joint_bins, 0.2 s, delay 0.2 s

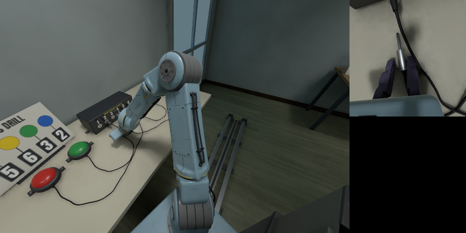R joints 39 30 46 127 66 -13 99, 562 10 16, 58 15 -80, 26 -97 1, 22. Torso joints 361. Base. Camera 2 127 557, 56 -51 -65, -68 -73 0

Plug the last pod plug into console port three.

128 128 128 128 128 128 128 0 128 128 128 128
